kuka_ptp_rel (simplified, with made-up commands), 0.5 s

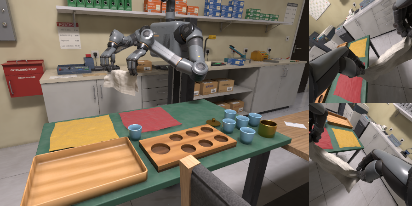R joints 45 52 -51 129 40 -79 60, 518 -49 199, -2 6 -100, 95 31 0, 0, tips 17 42 122, 24 56 124, 6 55 123, -13 53 121. L joints 23 40 -38 139 15 -106 69, 471 126 196, 2 -4 -100, -98 -20 -1, 0, tips 15 -40 124, 24 -52 126, 6 -52 125, -13 -48 121. Torso joints 670. Base. Camera 1069 978 381, -63 -70 -34, -75 67 1

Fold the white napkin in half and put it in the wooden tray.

R: GRIP(0.3)
L: PTP_REL {A1 0.02, A2 -0.01, A3 0.01, A4 0.07, A5 -0.01, A6 -0.07, A7 0.01}
SET_base({forward 64.1, left -1.0, turn_left -2.03})
